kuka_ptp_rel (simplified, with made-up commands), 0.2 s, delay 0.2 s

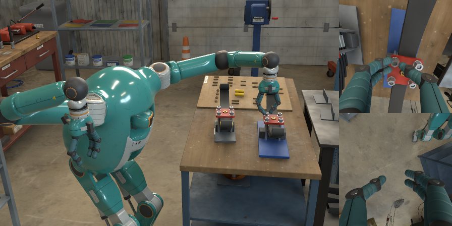R joints 115 136 -63 122 121 -108 -71, 267 -460 233, 0 0 -100, 0 100 0, 40, tips 0 -29 145, 12 28 146, -12 28 146. L joints 101 78 -57 80 -86 103 56, 570 373 132, 0 0 -100, 88 48 0, 13, tips 0 16 146, 12 -15 146, -12 -15 146. Torso joints 385. Base. Camera 1116 -1247 886, -50 76 -41, 84 54 -4

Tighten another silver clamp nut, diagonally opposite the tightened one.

R: GRIP(40.8)
L: PTP_REL {A1 -0.01, A2 0.04, A3 0.01, A4 0.03, A5 0.01, A6 0.00, A7 -0.10}
L: GRIP(1.2)
L: SET_thumb({thumb_x 0.0, thumb_y 1.3, thumb_z 0.2})
L: SET_index({index_x 0.0, index_y 4.0, index_z 0.1})
L: SET_middle({middle_x 0.0, middle_y 3.6, middle_z 0.1})
